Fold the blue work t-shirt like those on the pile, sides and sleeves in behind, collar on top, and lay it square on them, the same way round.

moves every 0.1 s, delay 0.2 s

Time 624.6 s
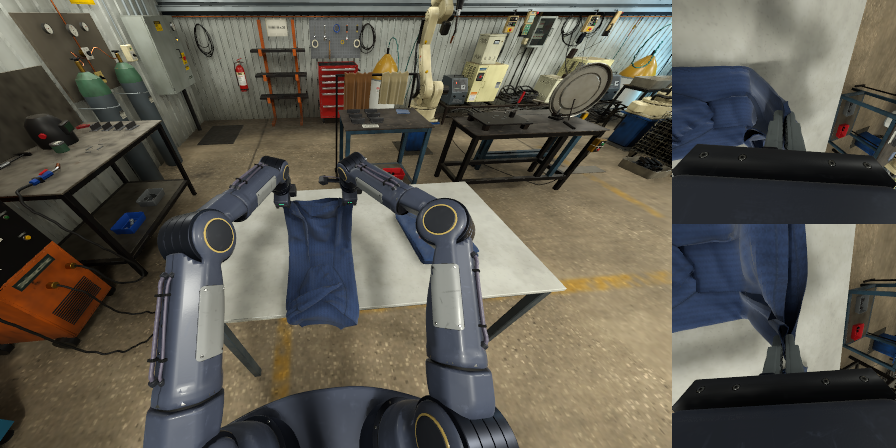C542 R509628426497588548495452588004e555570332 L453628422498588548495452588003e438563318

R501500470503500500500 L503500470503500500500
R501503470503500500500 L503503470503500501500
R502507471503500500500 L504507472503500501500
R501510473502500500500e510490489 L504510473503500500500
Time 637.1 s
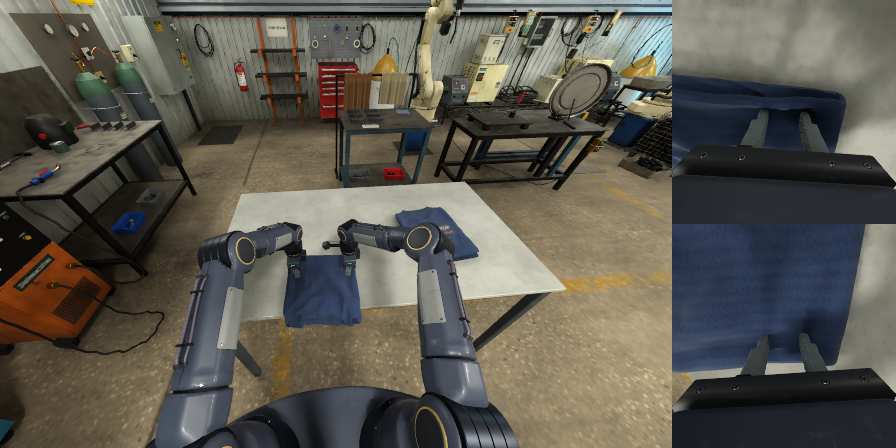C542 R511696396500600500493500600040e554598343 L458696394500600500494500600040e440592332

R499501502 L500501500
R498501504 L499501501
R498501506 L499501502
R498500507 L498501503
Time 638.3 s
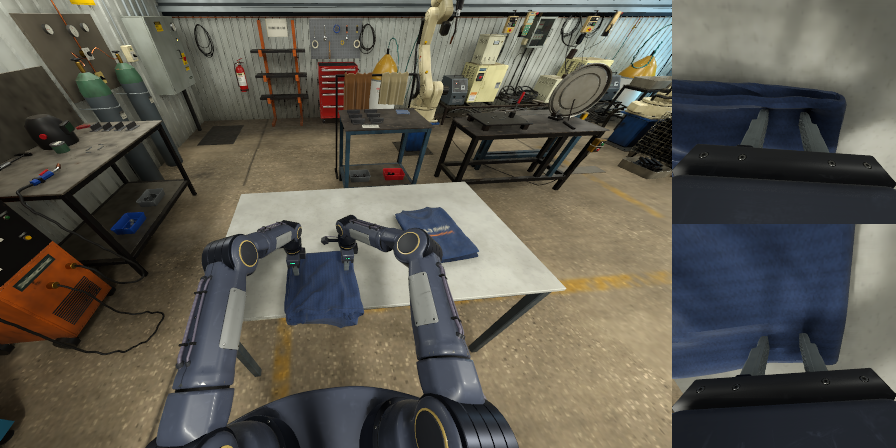C542 R509696404500600500493500600040e549603344 L457696398500600500494500600040e440595333

R500494500 L499495499
R500488499e502497500 L500488499
R500482498e504493499 L500482499
R501476499 L500476499
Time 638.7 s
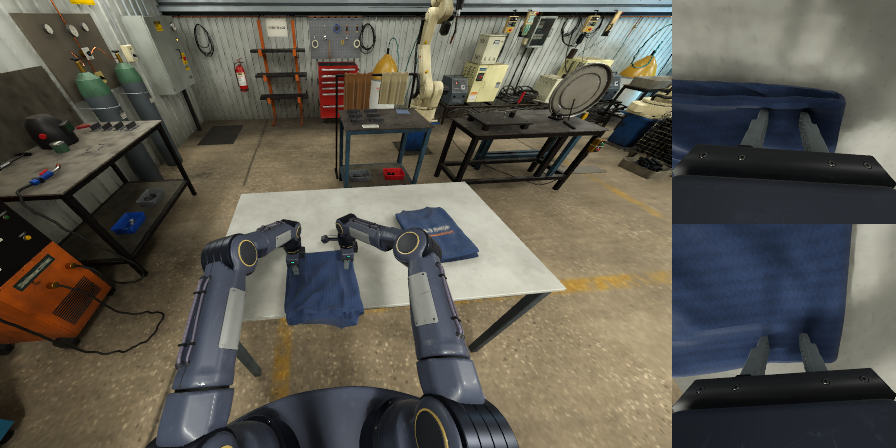C542 R509694404500600500493500600040e549602344 L457694397499600500494500600040e440594332

R500473499 L501474498
R499482498 L501482498
R500493499 L500493499
hold
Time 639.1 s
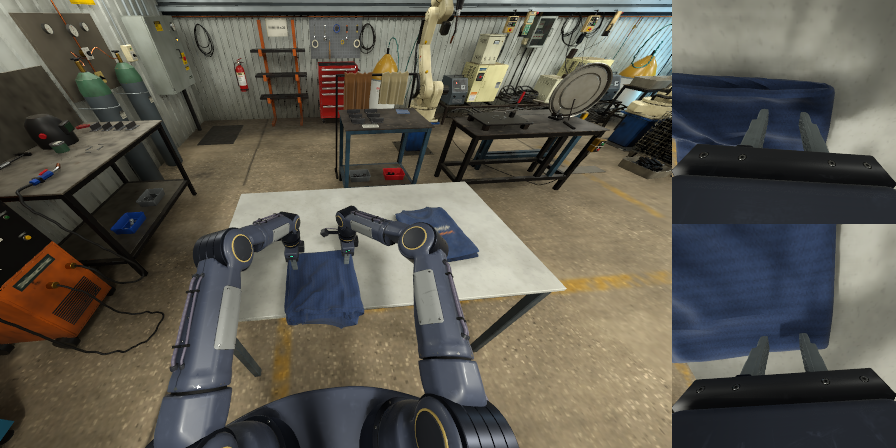C542 R509685404499600500493500600040e551598343 L457685398500600500494500600040e439588331

hold
R500497497502500500503 L499497497502500500500
R501495495504500500506 L499494495504500500505
R501491492507500500500 L499491493507499500500
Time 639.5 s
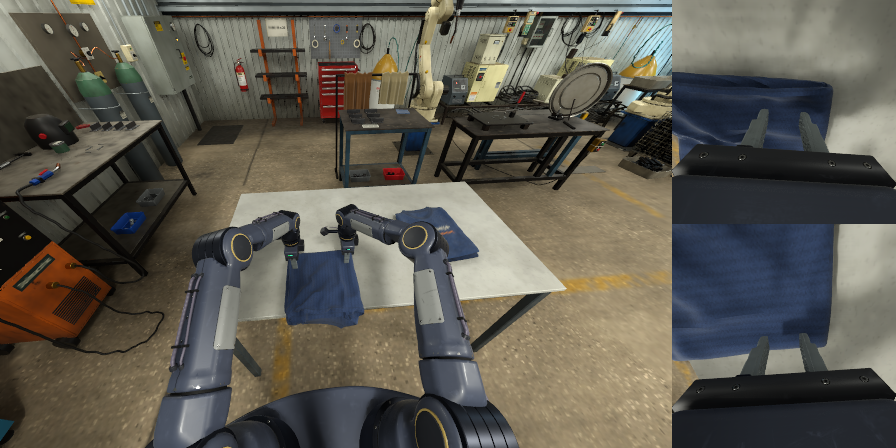C542 R509684403500600501493499600040e551596343 L457684397500600501494499600040e439586330

R501489491510499501510 L498489492510499501510
R501485489512499501500 L497486489512499501500
R502484488513499501505 L498484488513499501504
R501484487514499501500 L497484488514499501500
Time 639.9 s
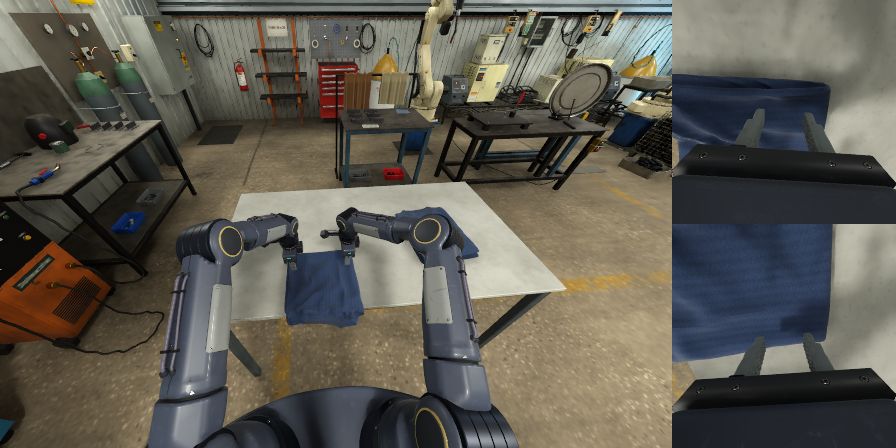C542 R510681401499599512493488599050e555589341 L456681395499599512493488599050e438578327

R501485487513499501503 L497485488513499501504
R501486488512499501500 L497486489512499501500
R501487490511499501500e502480488 L498487490511499501500
R501490492508499501500e501486491 L499490492508500501500
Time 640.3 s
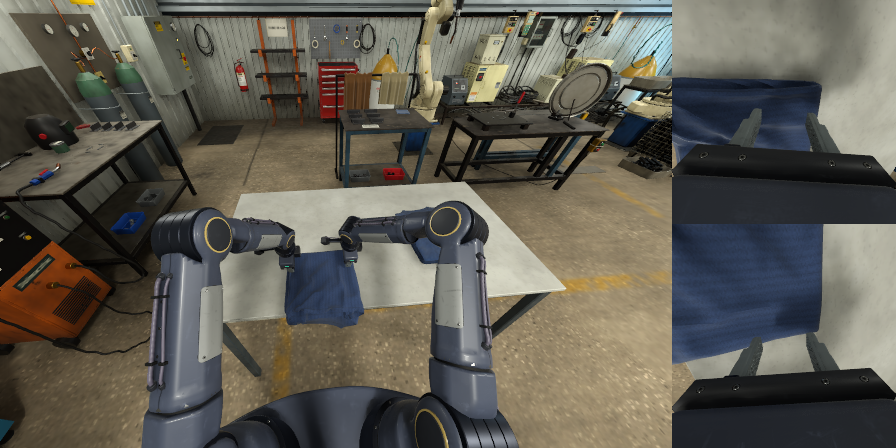C542 R510674396497595532492468594058e558574334 L455674390497595532492468594058e439564319

R501493494505499501500 L499493495505500500500
L499496497503500500500
R500498498501500500503
hold
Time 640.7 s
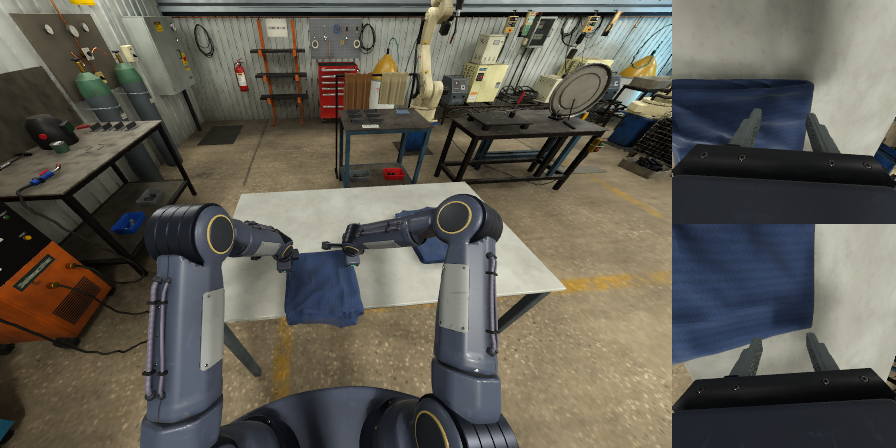C542 R511671394496591542491458590058e559566330 L454670388497591542491458590058e445557314

hold
hold
hold
B496500500
B486500500
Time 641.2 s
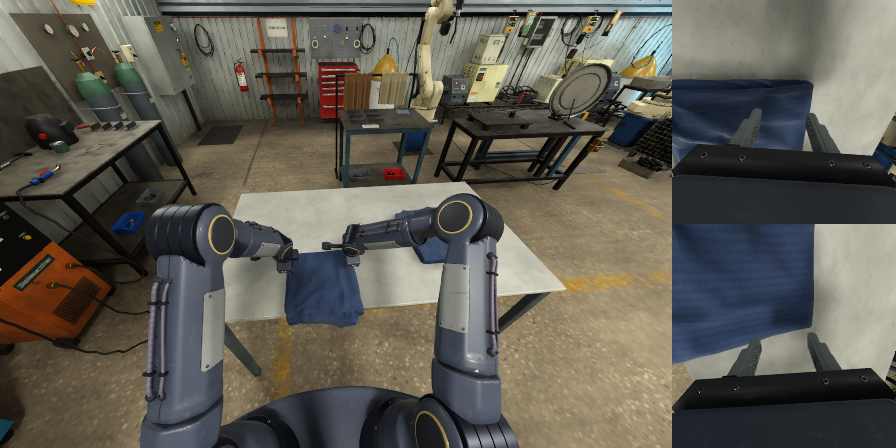C542 R511670393496591542491458590061e558566330 L454670388496591542491458590058e445557313

B472500499
B458500499
B448500499
B442501499
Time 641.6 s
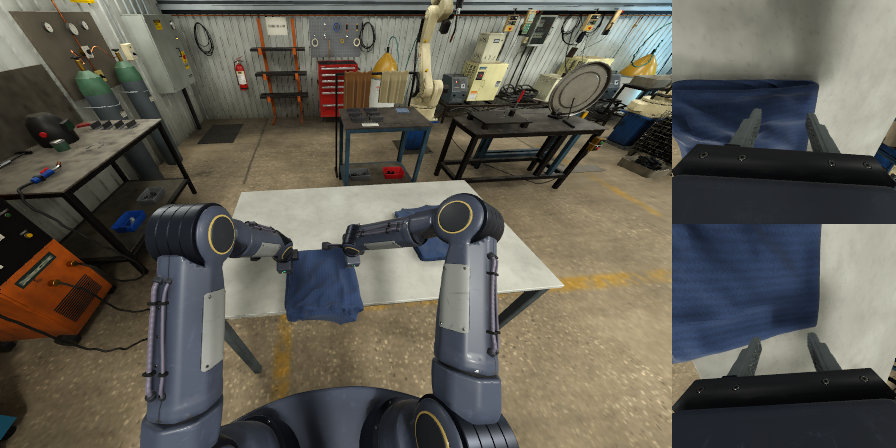C542 R511671392496591542491458590061e559566325 L454671386496591542491458590058e446556309

B440501498
B443500498
R500501501 B449500499
B460500499
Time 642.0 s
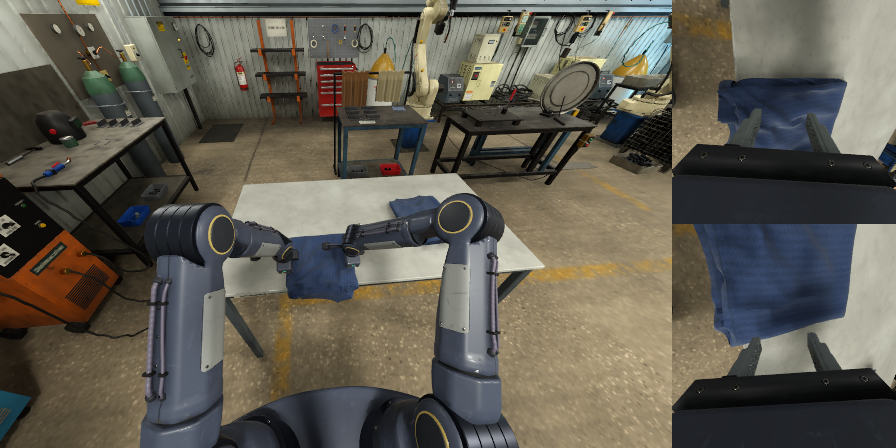C542 R511670393496591542491458590061e558566330 L454670387496591542491458590058e445557314

B474500499
B489500500
hold
hold
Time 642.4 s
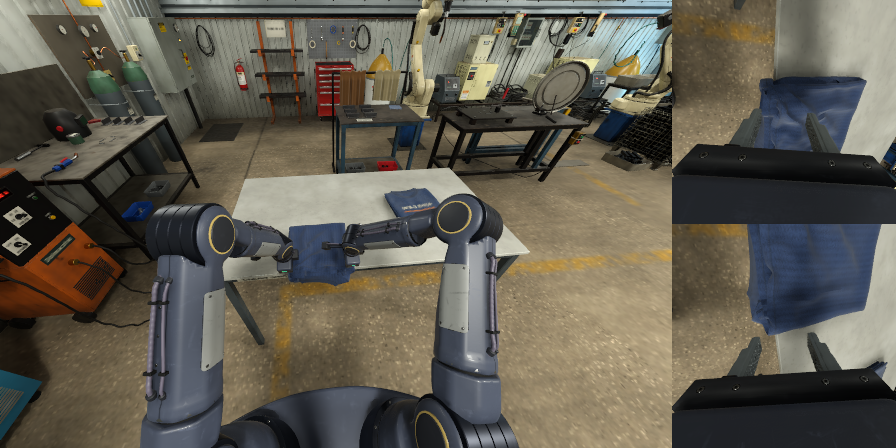C541 R510670394496591542491458590061e558567331 L454670389496591542491458590058e445557315

hold
hold
hold
hold
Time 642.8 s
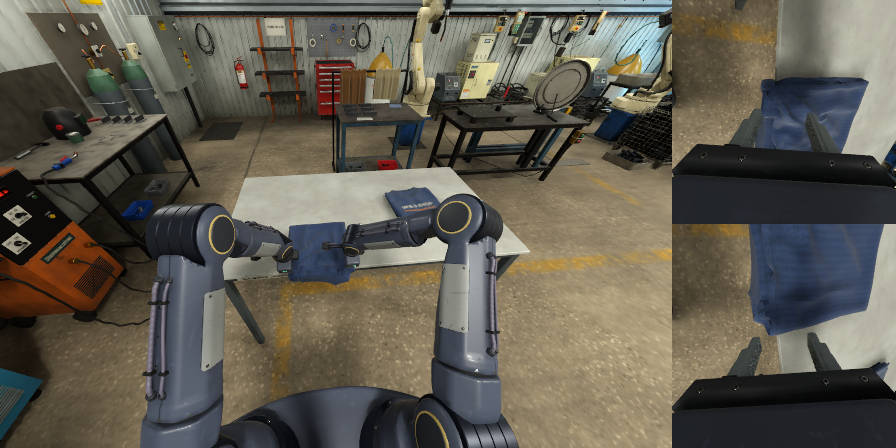C542 R511671393496591542491458590061e558566329 L454671387496591542491458590058e445557313

hold
R500500497502500500500 L500501497502500500504
R500501495504500500508 L500502495504500500510
R500503493507500501500 L501504493506500501500
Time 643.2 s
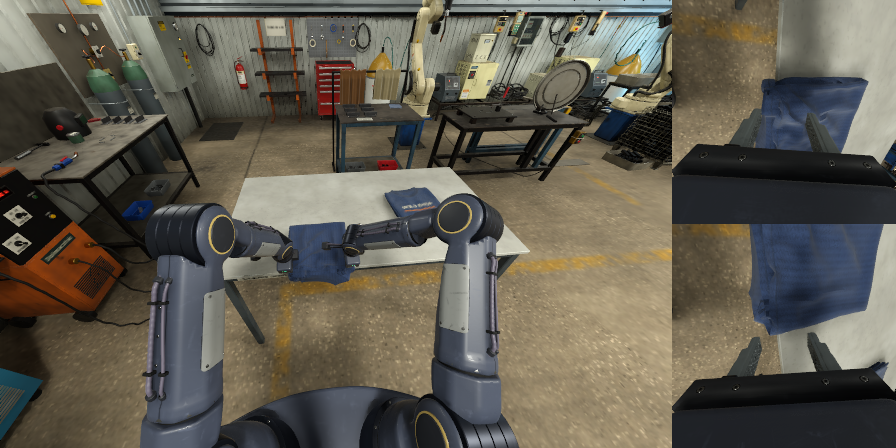C542 R511671393496591542491458590061e558566330 L454670388496591542491458590058e445557313

R501506492509500501515 L501506491509500501518
R501508490511500501500 L501509489511499501500
R501509488513500501519 L500510488513499501507
R501511488514500501500 L500511488515500502500
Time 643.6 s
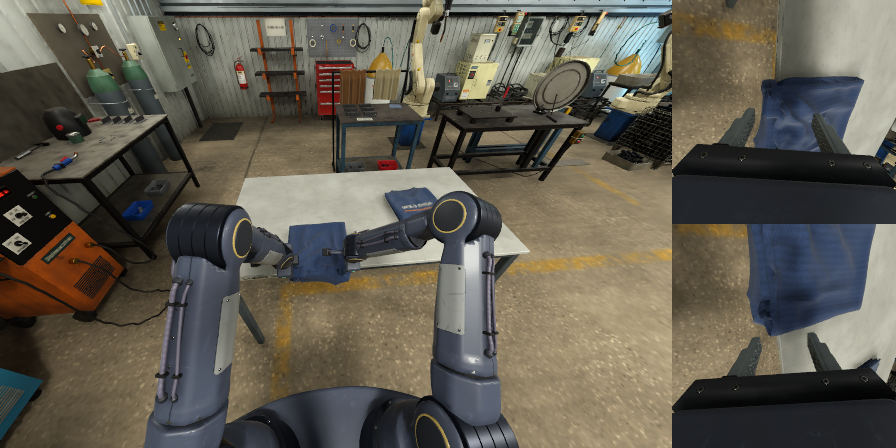C542 R511672391495586550491450586065e555564328 L454673385496587550492450586076e456556312

R500512490516500502505 L500510490516500502505e577544492
R499512491517499503500 L500510492517499502500e566552492
R498511492516499503500 L500510492517499502500e551551493
R498506495510500502500 L499506495511500502500e516524501
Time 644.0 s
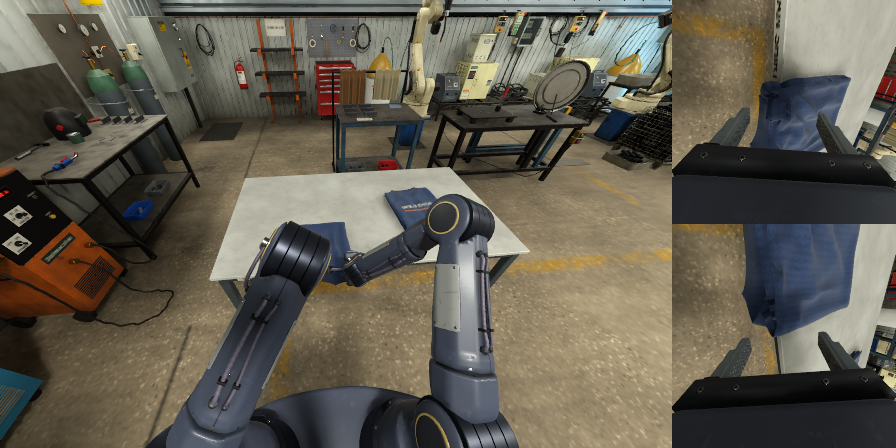C542 R511678386494572569492431572089e557572334 L454678380494573569492431572088e493574308

R498501497 Le484494510
L498500499e466479515
R499499499 Le462478515
Le460481514
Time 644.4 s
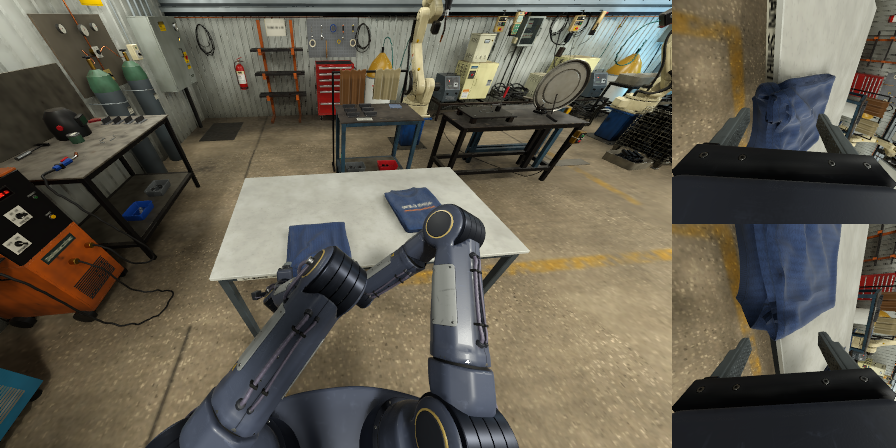C542 R511680385492563577494423563089e558577336 L454680379492563577493422562088e492576311

Le459484513
Le457486512
Le457490511
R500499499501500500500 Le455492510
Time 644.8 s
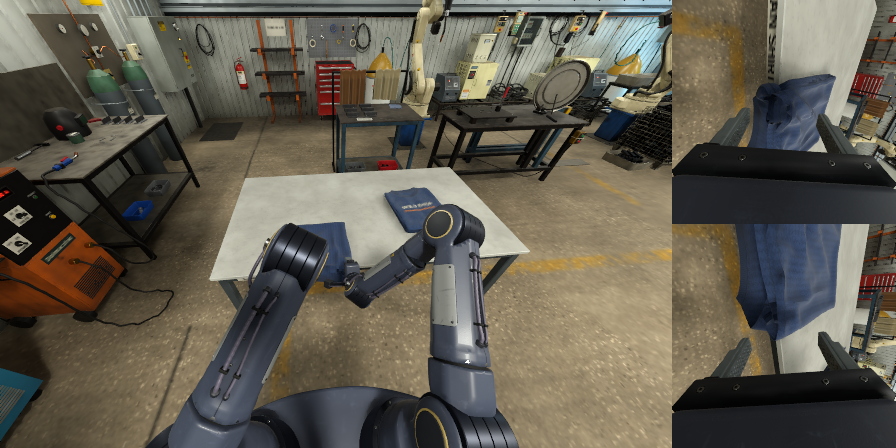C542 R511680385492563577494423563089e558578336 L454680379492563577493422563088e475569316

Le454495510
Le454499509
Le454502507
Le455505506
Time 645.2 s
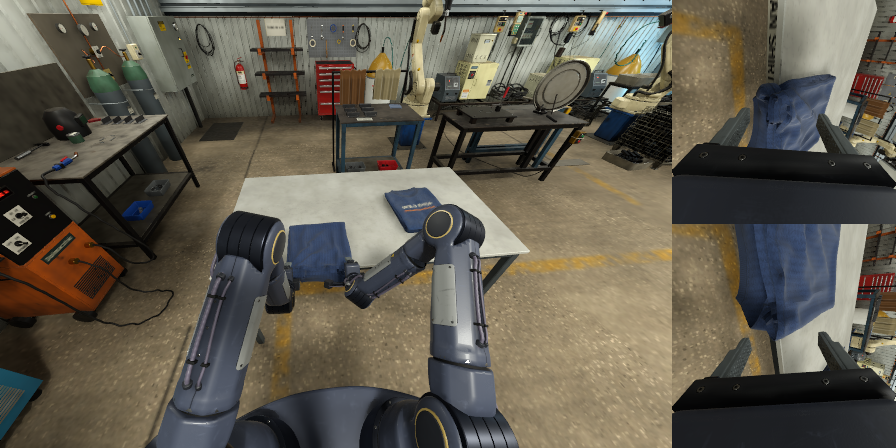C542 R511680385492563577494422563089e558578336 L454680379492563577493422563088e461566319

Le454508505
Le454512504
L501500499e455515503
Le455518501
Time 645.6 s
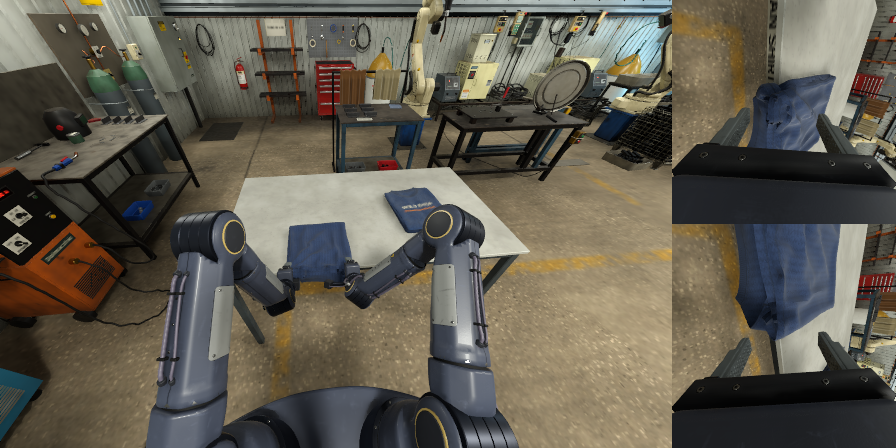C542 R511680385492563577494422562089e558578336 L454680379492563577493422563088e437569322

Le455522500
Le457525498
Le459528497
Le460532496
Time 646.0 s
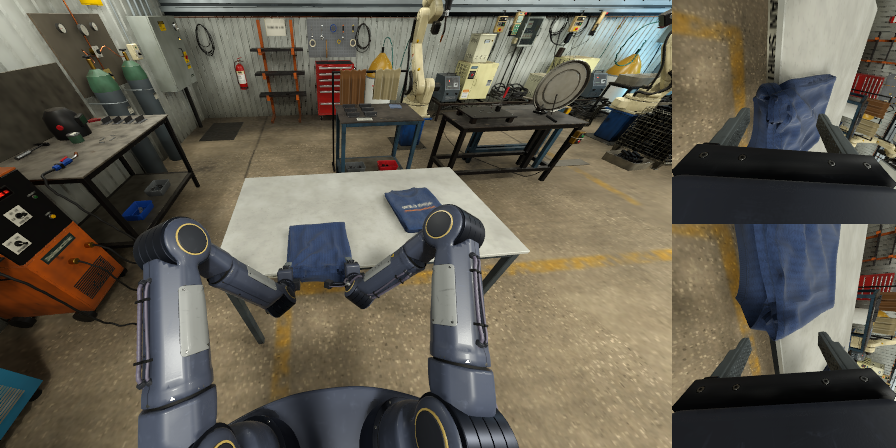C542 R511680385492563577494422562089e558578336 L454680379492563577493422563088e418578322

Le460536494
Re493496499 Le468532494
R500500499e482489497
Re473486496 L500499499
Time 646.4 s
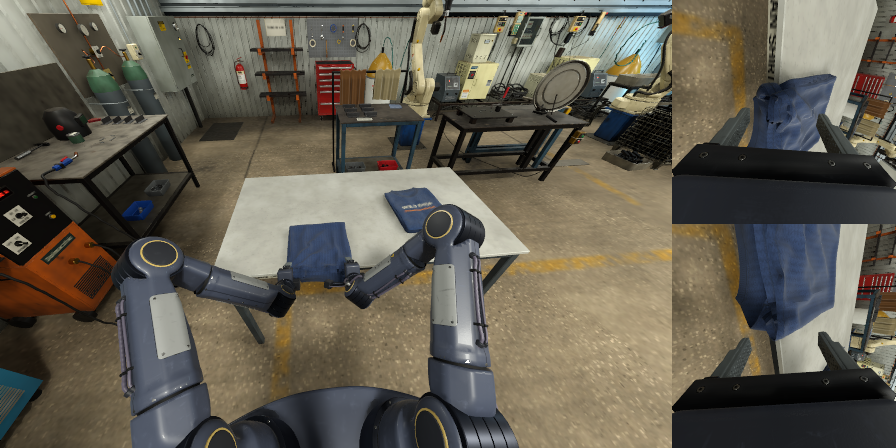C542 R511680385492563577494422563089e557577336 L454680379492563577493423563088e402591320

Re470485494
Re469486493
Re469489493 L500500499501500500500
R501504497505500500500 L500504498506500501500
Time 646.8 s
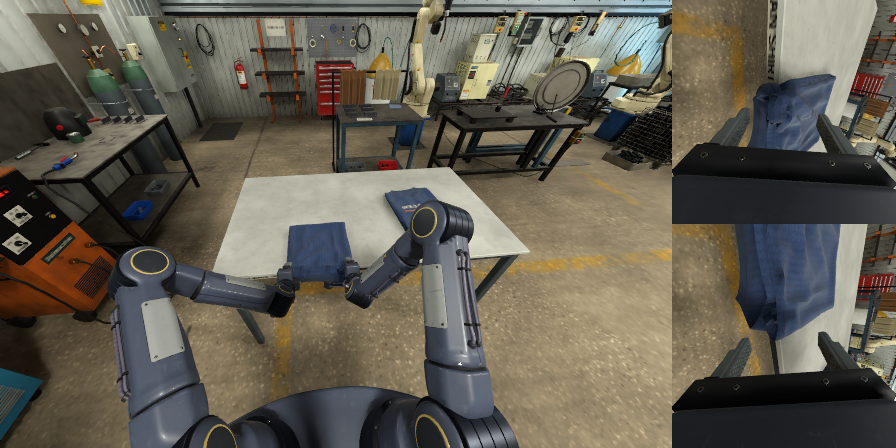C542 R511680385492563578494422562089e549572334 L454680379492563577493422563088e402592319

R501510495511500501500e484524512 L500510496512500502500
R501516493514500501500e450528507 L501512495515500501500
R500513495514500501500e416526492 L501511496514500501500
R499510497515500502500e416533486 L500512496514500501500
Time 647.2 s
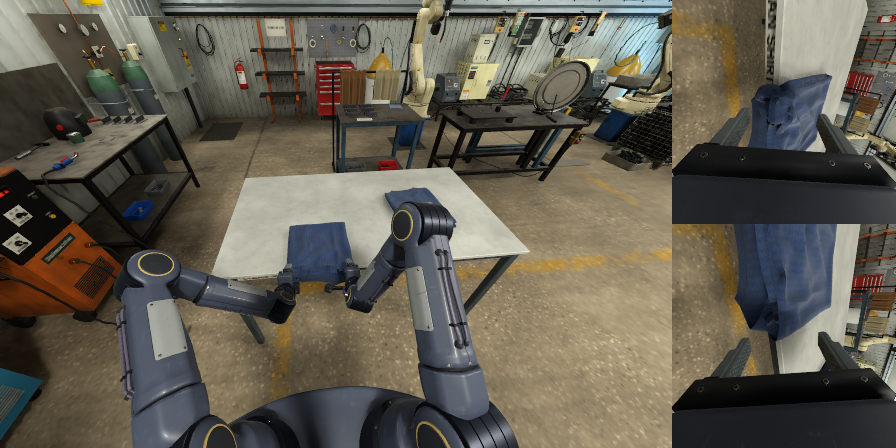C542 R511683384491557582494417556089e539574335 L454683378491556582495417556088e402598321

R500510498516500502500e444543493 L500512496516500502500
R502513498517501502500e470550502 L501514496517499502500
R502514497517501502500e483553504 L502514497517500502500
R502515496517501502500e481552499 L501515497516500502500
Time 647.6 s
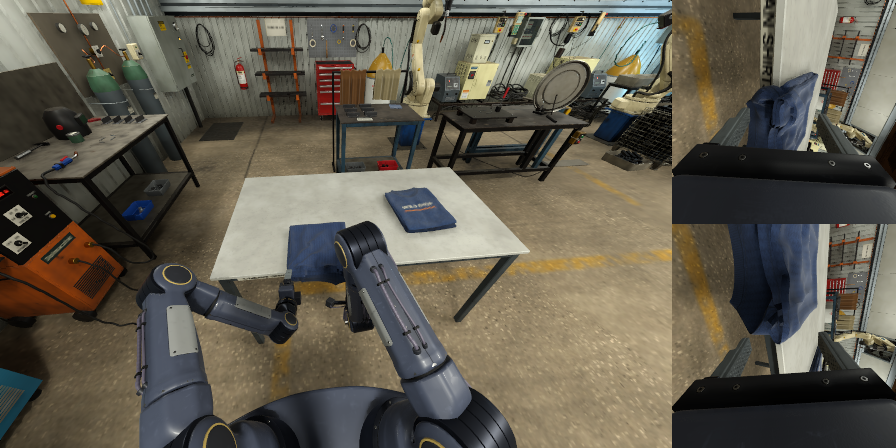C542 R511689383489534593496406534089e507594333 L454689377490534594497406534088e404617324

R501515497516500501500e477552492 L500514497516500502500
R500515497516500501500 L501515497516500502500
R501514498516500502500e487550489 L501514498515500502500
R502513498514500502500e492542490 L501512498513500501500
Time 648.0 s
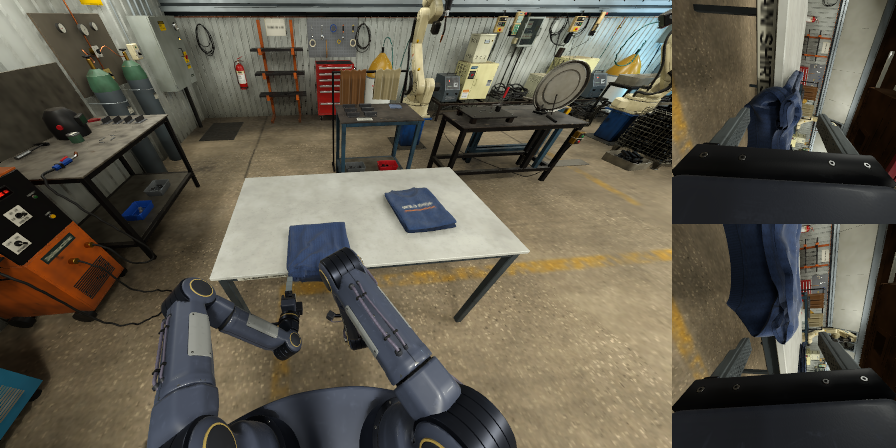C542 R511694382490514599498401513089e501610332 L454694376490513599499401513088e408629324

R500511498512500501500 L501510498512500501500
R501508498509501501500 L501508498510500501500
R501506499506500501500 L501506499506500501500
R501503499 L501503499503500501500
